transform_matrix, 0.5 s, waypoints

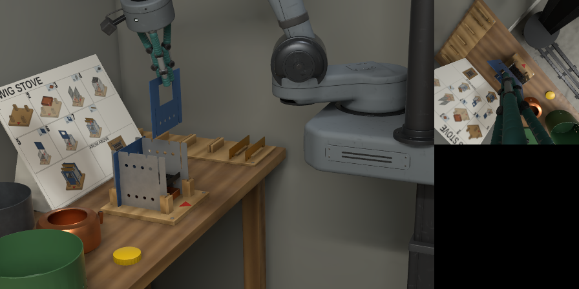R 487 89 278, 1 -34 -94, -100 1 -1, 6. Base. Camera -261 1404 638, 41 -85 -32, -91 -42 -3
matrix: -0.008 -1.000 0.007 0.487 -0.939 0.005 -0.343 0.089 0.342 -0.009 -0.939 0.278; gripper: 0.006
base: 0.000 0.000 0.000

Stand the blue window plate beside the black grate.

matrix: -0.006 -1.000 0.003 0.467 -0.940 0.004 -0.342 0.121 0.342 -0.004 -0.940 0.265; gripper: 0.000
